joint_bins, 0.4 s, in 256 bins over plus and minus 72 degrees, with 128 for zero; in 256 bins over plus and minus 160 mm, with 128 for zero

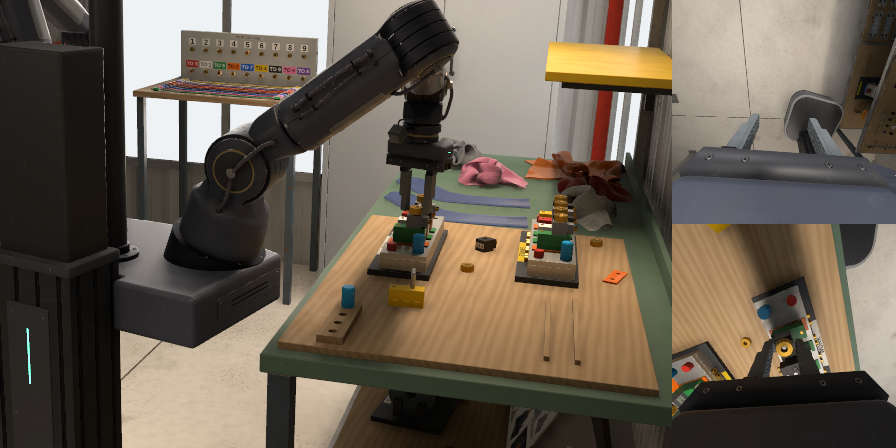R joints 79 32 77 110 -55 71 -159, 377 -372 129, 0 0 -100, 4 100 0, 33. L joints 26 2 7 115 -23 58 3, 336 359 168, 0 1 -100, 18 -98 -1, 70. Torso joints 541. Base. Camera -1213 -973 562, 87 42 -27, 44 -90 4

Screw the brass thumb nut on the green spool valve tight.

128 128 127 128 128 128 129 36 128 128 128 128 128 128 128 162 128 128 128 128
